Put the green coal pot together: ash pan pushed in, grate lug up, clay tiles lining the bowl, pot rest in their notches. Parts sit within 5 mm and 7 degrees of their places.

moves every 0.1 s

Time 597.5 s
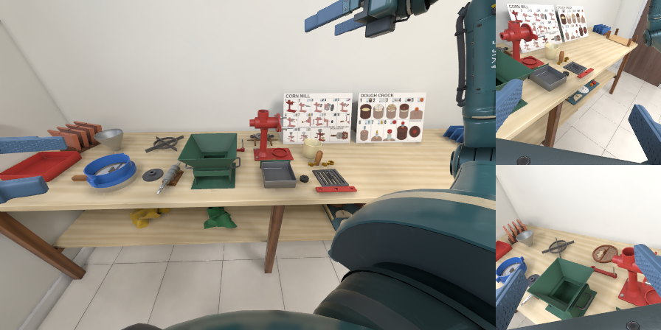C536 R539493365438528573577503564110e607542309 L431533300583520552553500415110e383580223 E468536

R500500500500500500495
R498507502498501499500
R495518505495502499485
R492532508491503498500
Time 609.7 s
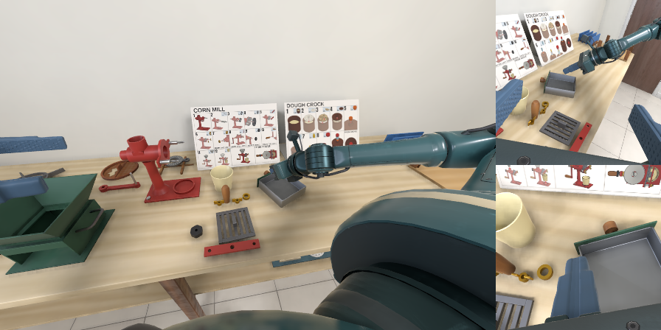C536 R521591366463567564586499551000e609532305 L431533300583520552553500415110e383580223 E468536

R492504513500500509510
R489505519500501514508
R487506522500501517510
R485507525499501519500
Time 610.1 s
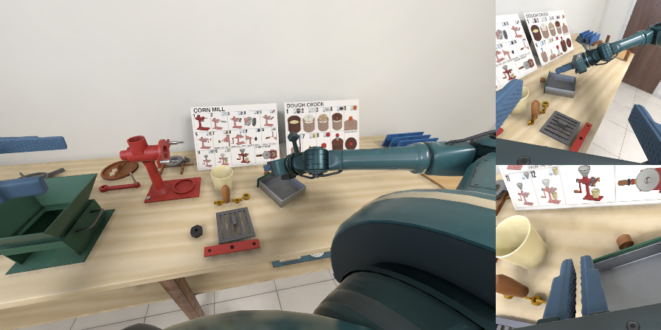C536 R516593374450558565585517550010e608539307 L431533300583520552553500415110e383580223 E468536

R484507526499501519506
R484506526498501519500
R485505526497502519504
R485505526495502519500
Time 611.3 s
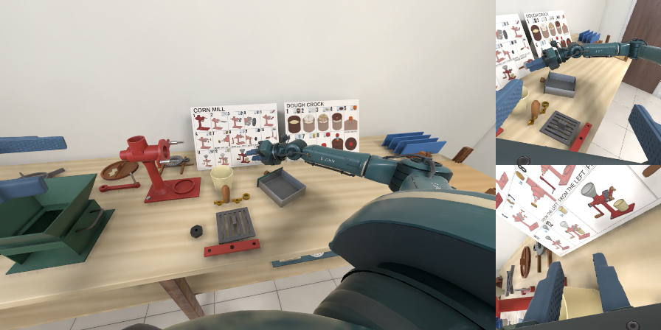C536 R501597400429549551564575517032e594561319 L431533300583520552553500415110e383580223 E468536

R499497500481501497504
R501497499482504495500
R503499498484507492504
R504500498486509490500
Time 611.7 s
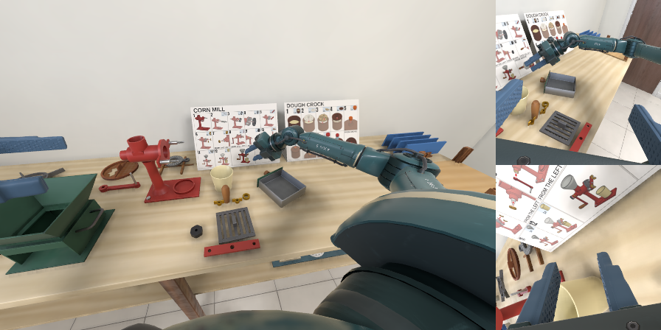C536 R501596399437566541570571494039e590560323 L431533300583520552553500415110e383580223 E468536

R506501498489511489504
R508501499491512488500
R507502498493513487503
R507502497494514487500
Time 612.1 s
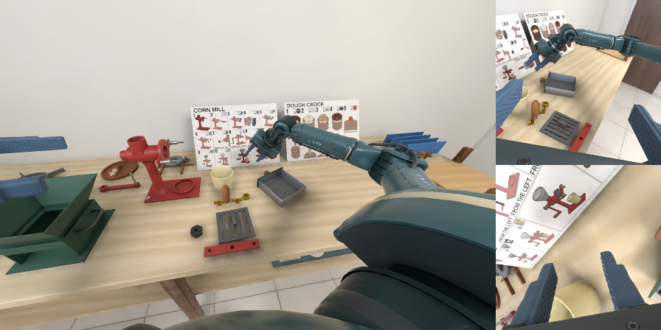C536 R504597398458580542578556472046e586558326 L431533300583520552553500415110e383580223 E468536

R508502497496514486504
R509502497497513486500
R509502497498513486504e485496509
R509503497498514486500e484496509
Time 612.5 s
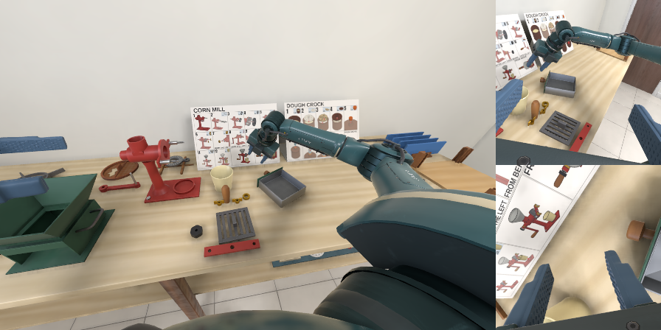C536 R508598397483588544581538455054e580557330 L431533300583520552553500415110e383580223 E468536

R509503497499514486500
R510503497499514486500
R509502496500513486500
R509502496500513486500
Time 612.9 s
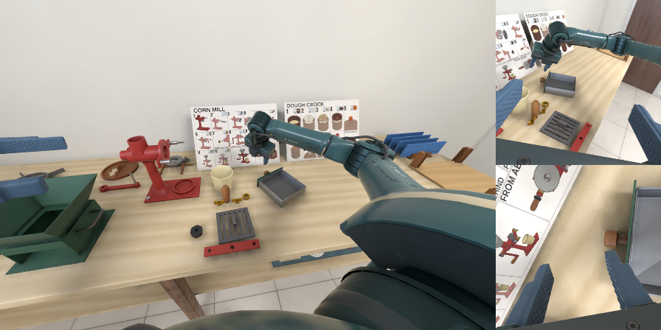C536 R512599396506590544577524441054e573557333 L431533300583520552553500415110e383580223 E468536

R509502496500513485503
R510502496501513485500
R509502495501513486500
R509501495501512487500
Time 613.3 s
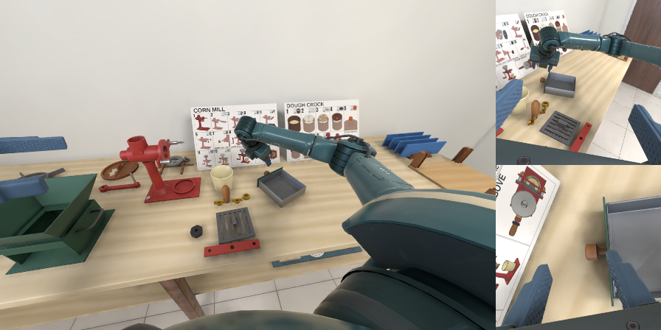C536 R516600394535584540566508425057e564557336 L431533300583520552553500415110e383580223 E468536

R508501496501511487500e482495505
R507501496502509489500e485492505
R505500497501507492500e488491504
R503500498500504496500e494494502
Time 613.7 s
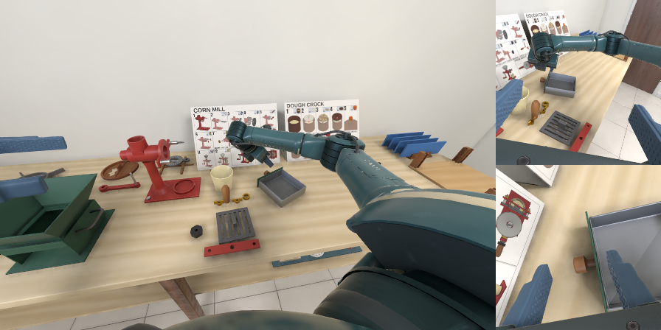C536 R519600392551578537557500418057e558555338 L431533300583520552553500415110e383580223 E468536

R501500499500502498500
hold
hold
R503510501e502499500
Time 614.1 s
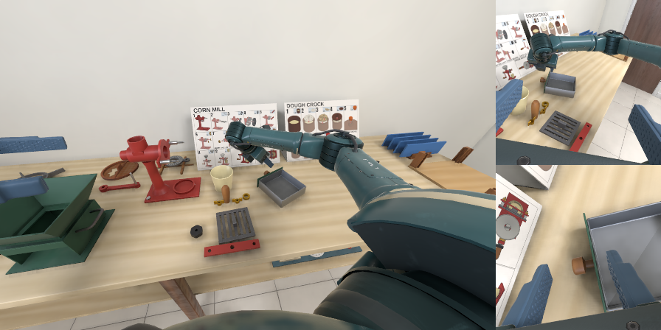C536 R519600392553577536557500418057e557554338 L431533300583520552553500415110e383580223 E468536

R505521502500499501500e503500500
R508530503
R507532503
R506528503
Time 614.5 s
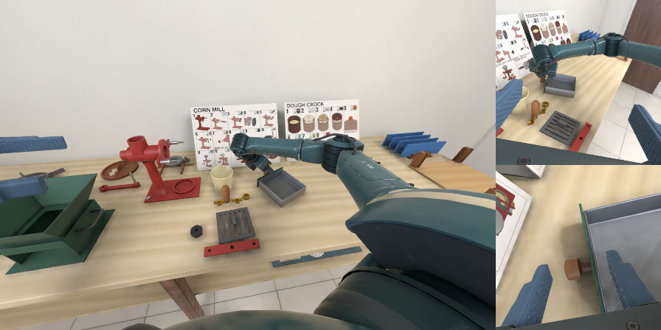C536 R522610393552577536557500418057e558556338 L431533300583520552553500415110e383580223 E468536

R503520502
R502513502
R502509502
R502508501
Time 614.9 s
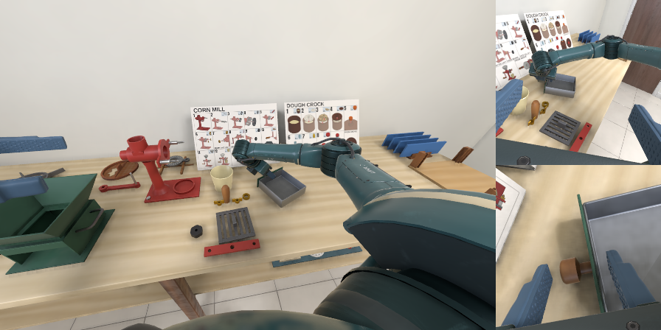C536 R523617394552577536557500418057e558559337 L431533300583520552553500415110e383580223 E468536

R502508501
R501508501
R501508501
R501508501
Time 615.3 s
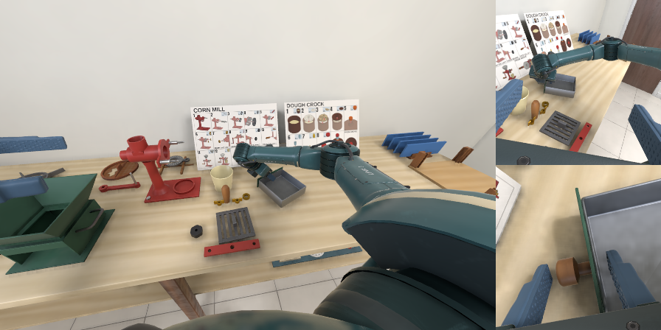C536 R523621394552577536557500418057e557560337 L431533300583520552553500415110e383580223 E468536

R502507501
hold
R501502500
hold
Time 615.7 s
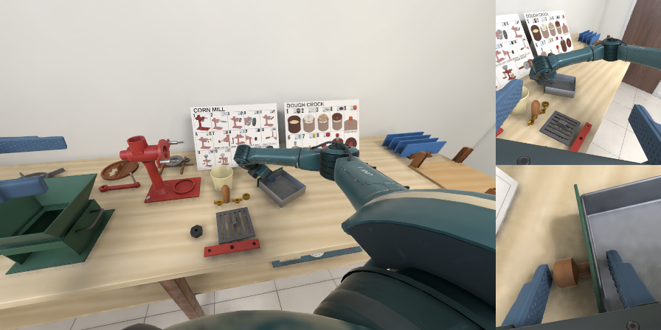C536 R524622395552577536557500418057e557561337 L431533300583520552553500415110e383580223 E468536

R500500500500500500460
R500500500500500500460
R500500500500500500460
R500500500500500500460
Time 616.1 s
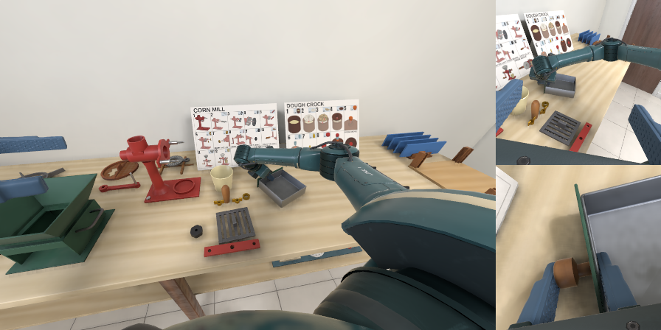C536 R524622395552577536557500418038e557561337 L431533300583520552553500415110e383580223 E468536

R500500500500500500462
hold
R500495500
R500486500
R501476497501498499500
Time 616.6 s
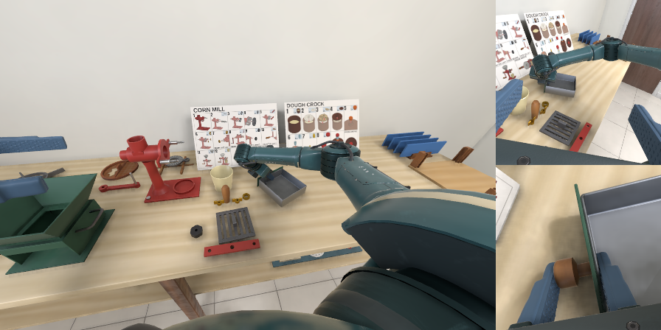C536 R524620395551577537557501418038e558560337 L431533300583520552553500415110e383580223 E468536

R502469492501493499500
R504468487502488498500
R506471483504485498500
R506475480504483498500
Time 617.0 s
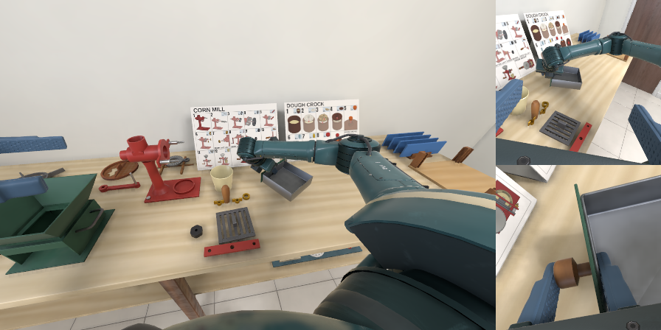C536 R525608390546575548569503428038e568555335 L431533300583519552553500415110e383580223 E468536

R506478480504483498500
R505480481504483498500
R505481481504482498500
R505481480504482498500
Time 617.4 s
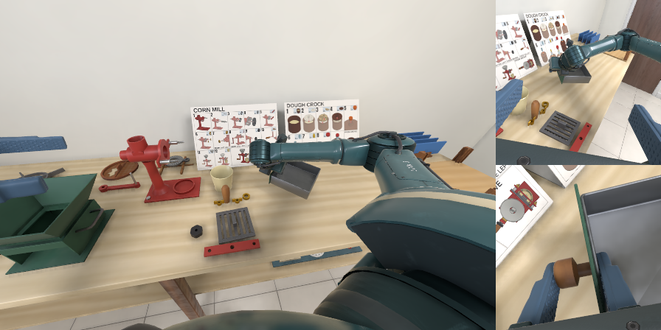C536 R527599382533570563585506448038e582551330 L431533300583519552553500415110e383580223 E468536

R505481479505483498500
R505482480505484498500
R504483481504484498500
R504486484503487498500
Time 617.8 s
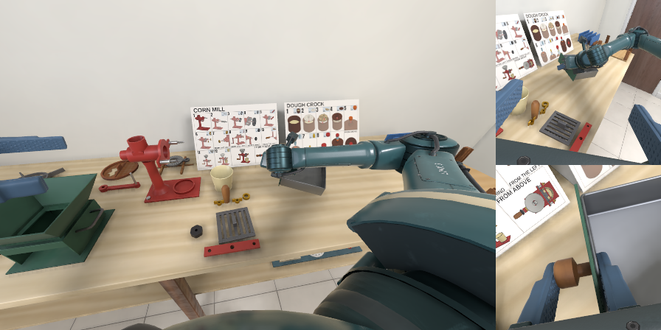C536 R529592373518565574595507471038e593547323 L431533300583519552553500415110e383580223 E468536

R503489487502490499500
R502493492501493499500
R501496497501497499500
hold
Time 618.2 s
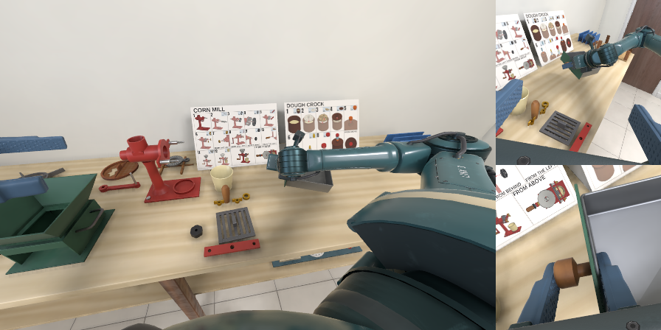C536 R530589370510563577598506482038e599545318 L431533300583520552553500415110e383580223 E468536

hold
hold
B500501501
B499505504
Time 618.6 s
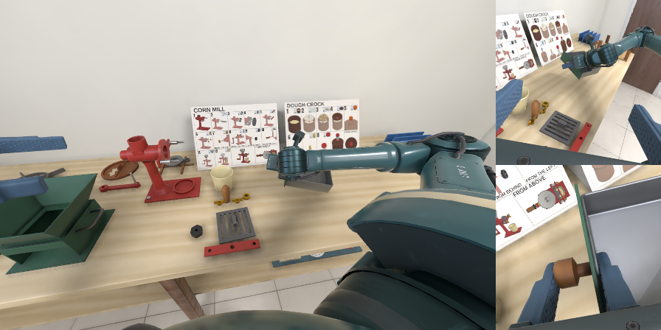C536 R530589370511563577598506481038e599545318 L431533300583520552553500415110e383580223 E468536

B499510507
B498516511
B498521515
B497526519
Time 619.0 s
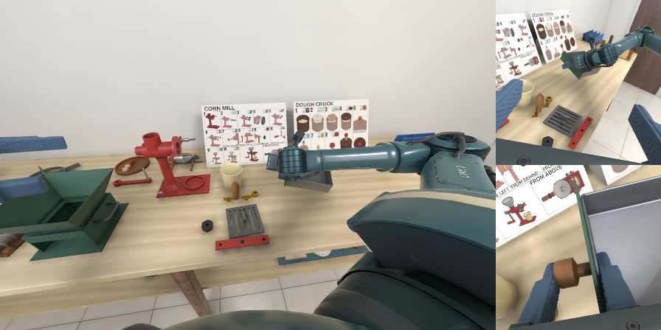C536 R530589370511563577598506481038e600546318 L431533300583520552553500415110e384580225 E468536

B497530522
B496533525
B495535527
R500499499 B495537528
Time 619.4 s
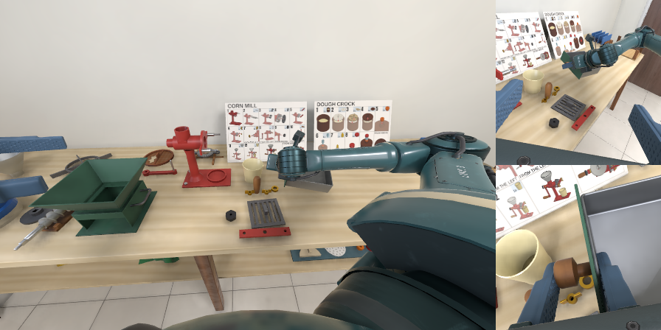C536 R530589370511563577598506481038e601546318 L431533300583520552553500415110e385580225 E468536

B495538528
B495538528
B495537527
B496536526
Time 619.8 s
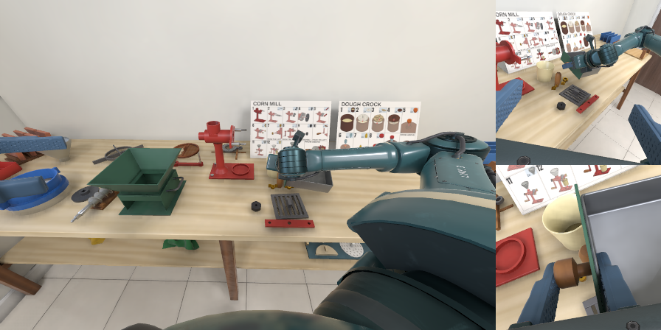C536 R530589370511563577598506481038e599546318 L431533300583520552553500415110e383580223 E468536

B496533525
B496530523
B497527520
B498523516
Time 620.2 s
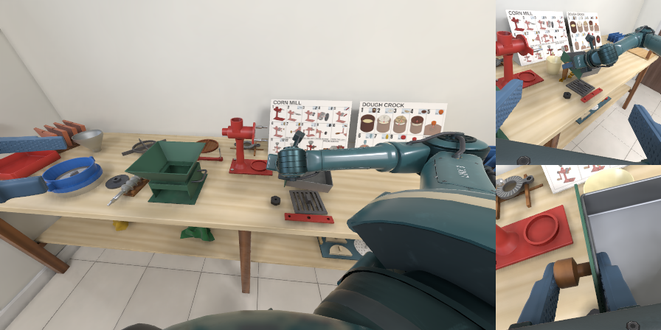C536 R530589370511563577598506481038e600546319 L431533300583519552553500415110e384580225 E468536

B498517513
B498512509
B499506505
hold
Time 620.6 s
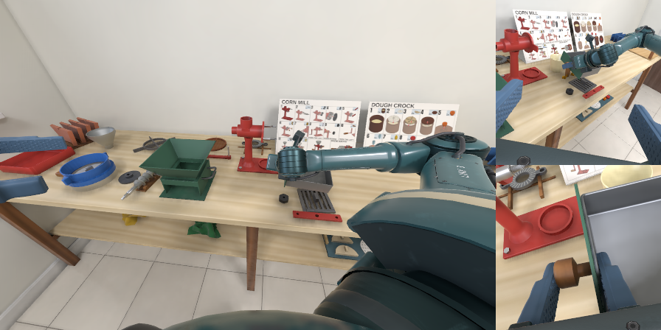C536 R530589370511563577598506481038e599546318 L431533300583519552553500415110e383580223 E468536

hold
hold
hold
hold
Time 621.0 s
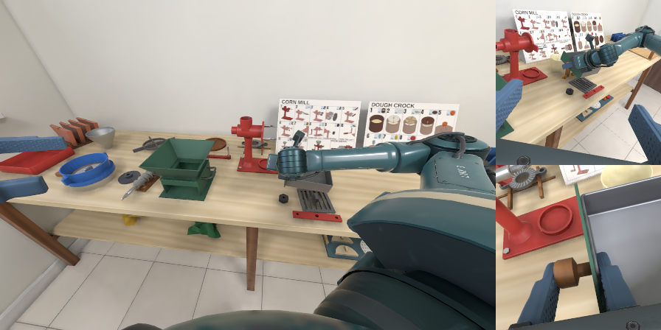C536 R530589370511563577598506481038e599546318 L431533300583520552553500415110e383580223 E468536

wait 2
R491502497499496499500
R481506494498492498500
R471509490496488498500
R465510486495485498500
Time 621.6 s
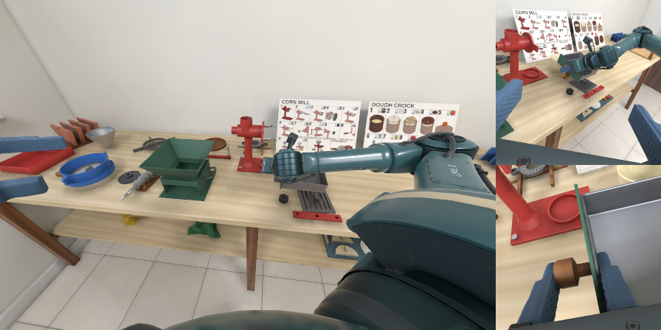C536 R523591367504565576599505491038e596547321 L431533300583520552553500415110e383580223 E468536

R461510481495483498500
R458510477496482498500
R458509474496481499500
R458509472496481500500e483505512
